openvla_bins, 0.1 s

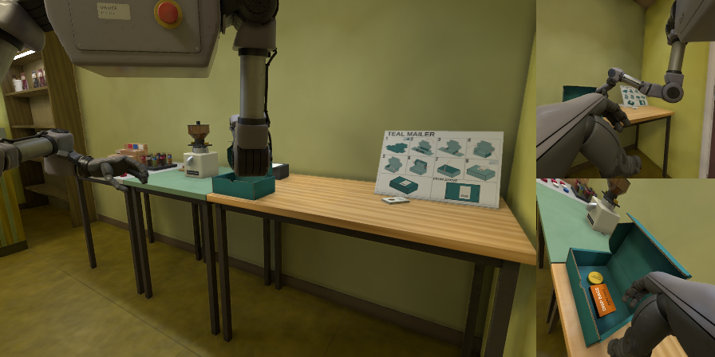R -53 -38 1139, 2 98 21, -2 -21 98, 61, tips 15 9 124, 24 85 125, 5 85 125, -11 40 66, -27 38 59. L -397 11 817, 74 65 -20, -64 57 -51, 48, tips 15 -16 124, 23 -79 125, 5 -78 125, -14 -79 122, -35 -79 109. Base. Camera 1110, -2 -98 -21

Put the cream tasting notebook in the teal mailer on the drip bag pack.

128 128 128 128 128 128 163 128 128 128 128 128 128 128 128 128 128 128 128 128 128 128 128 128 128 128 128 128 128 128 128 128 128 128 128 128 128 128 128 128 128 128 128 128 128 127 127
